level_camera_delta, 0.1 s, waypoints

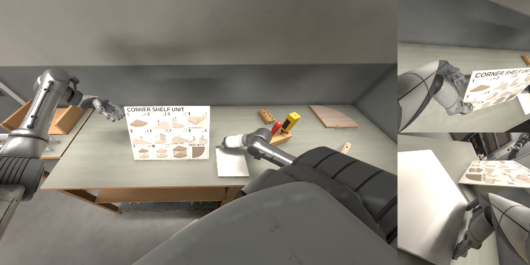R 175 685 450, -1 91 41, -100 -3 4, 73, tips 9 -10 133, 16 112 134, 7 47 80, -11 43 71. L -390 455 473, 70 62 -36, 0 -50 -87, 54, tips 13 -16 134, 25 -86 136, 7 -86 135, -11 -86 131. Base. Head -32 50. Camera 699, 0 77 64, 100 0 0

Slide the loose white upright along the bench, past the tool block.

R500500475499501500499t500500500i500500500m500500501r500500500 L500500500500501500500t500500500i500500500m500500500r500500500 B500500501 E503500
